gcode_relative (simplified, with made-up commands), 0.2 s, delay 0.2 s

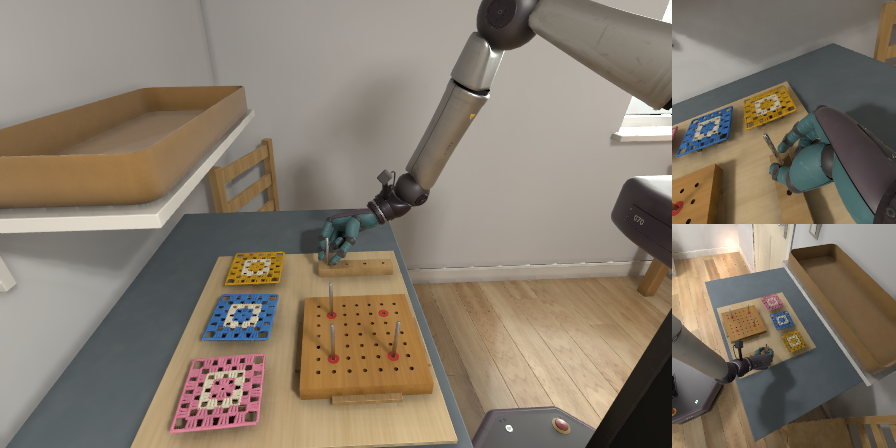R 587 -241 848, 44 65 -62, 83 -56 0, 7, tips 16 31 124, 16 62 126, 6 44 74, -10 40 66, -21 39 60. Base. Camera 591 362 1263, -3 -87 -49, -100 4 -1

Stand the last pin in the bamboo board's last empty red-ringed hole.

G91 G1 X0.0 Y0.0 Z0.0 A0.0 B0.0 C0.0 S0.0
M100 (thumb) 0.3 4.0 0.1
M100 (index) 0.7 -4.4 0.1
